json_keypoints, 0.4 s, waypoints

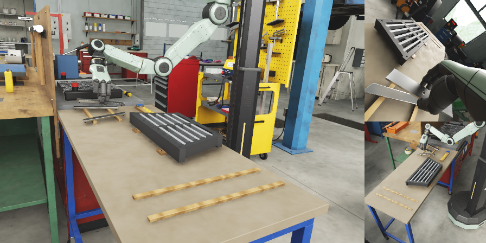R 607 337 104, 11 6 -99, -51 86 0, 31, tips 19 30 148, 32 79 151, 8 81 150, -13 51 68. Base. Camera 206 1646 398, 1 -96 -28, -100 -3 5
{"arm": {"points": [593.7, 329.5, 223.0, 619.7, 315.0, 104.0, 593.8, 358.6, 103.8], "thumb": [19.0, 30.2, 148.5], "index": [31.5, 79.2, 150.7], "middle": [8.4, 80.7, 149.6], "ring": [-13.4, 51.3, 67.9]}, "base": [0.0, 0.0, 0.000]}

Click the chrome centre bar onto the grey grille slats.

{"arm": {"points": [499.7, 429.5, 246.1, 526.3, 430.5, 127.7, 507.9, 461.2, 129.3], "thumb": [21.1, 47.1, 144.6], "index": [29.4, 69.0, 147.9], "middle": [8.0, 73.9, 147.1], "ring": [-13.3, 50.5, 68.3]}}
